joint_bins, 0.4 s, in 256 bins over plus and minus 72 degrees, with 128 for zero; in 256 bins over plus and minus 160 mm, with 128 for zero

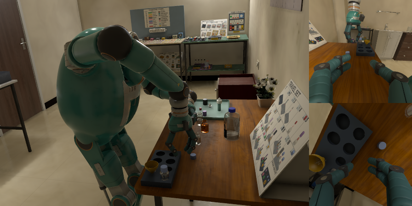R joints 105 64 -119 113 90 -50 23, 407 -238 75, 0 -1 -100, 74 68 -1, 33, tips 0 -25 145, 12 25 146, -12 25 146. L joints 16 27 -22 100 104 -60 9, 355 10 80, 3 -99 -16, -100 -3 1, 44, tips 0 31 145, 12 -31 147, -12 -30 146. Torso joints 472. Base. Camera 627 -1092 587, -32 88 -34, 95 31 -8

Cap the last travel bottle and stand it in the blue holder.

125 115 132 119 129 128 51 67 128 128 128 128 128 128 128 128 128 128 128 128 128 128 128 128 91 128 128 128 128 128 128 128 128 128 128 128 128 128
